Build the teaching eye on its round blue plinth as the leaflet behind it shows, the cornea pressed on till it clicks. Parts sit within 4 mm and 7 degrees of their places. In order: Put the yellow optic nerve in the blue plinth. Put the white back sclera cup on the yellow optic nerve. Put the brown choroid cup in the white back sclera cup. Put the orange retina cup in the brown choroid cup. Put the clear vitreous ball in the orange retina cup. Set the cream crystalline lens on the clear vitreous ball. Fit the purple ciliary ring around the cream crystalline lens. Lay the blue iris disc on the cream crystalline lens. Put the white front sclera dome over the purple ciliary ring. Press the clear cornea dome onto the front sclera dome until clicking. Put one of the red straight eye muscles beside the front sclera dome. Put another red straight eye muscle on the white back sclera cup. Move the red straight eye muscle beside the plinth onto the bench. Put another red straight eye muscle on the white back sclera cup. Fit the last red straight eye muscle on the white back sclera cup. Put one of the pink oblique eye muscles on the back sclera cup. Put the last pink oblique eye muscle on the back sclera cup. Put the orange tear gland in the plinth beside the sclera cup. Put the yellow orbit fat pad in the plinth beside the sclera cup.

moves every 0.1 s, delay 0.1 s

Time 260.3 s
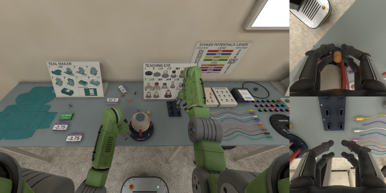C550 R557660361500599485600500501018t519483647i518517647m482517646r482483646e548602294 L464678320508599509429499570015t518516646i518484647m482483647r482517647e444638242 E500550

L517508499
L512505506m500518493
L508503506
L505502503
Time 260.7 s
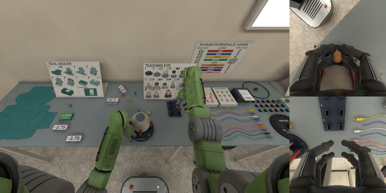C550 R557660361500599485600500501018t519483647i518517647m482517646r482483646e548602293 L470681321508599508429500570015t518516646i518484647m482483647r482517647e444639244 E500550

L502500501
Lr500481492
hold
hold
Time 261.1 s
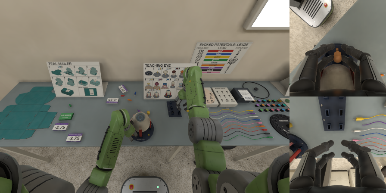C550 R557660361500599485600500501018t519483647i518517647m482517646r482483646e548602294 L470681322509599509429500570015t518516646i518484647m482483647r482517647e445639244 E500550

hold
L499505498m500519492
L499509497
L499509497
L500507498
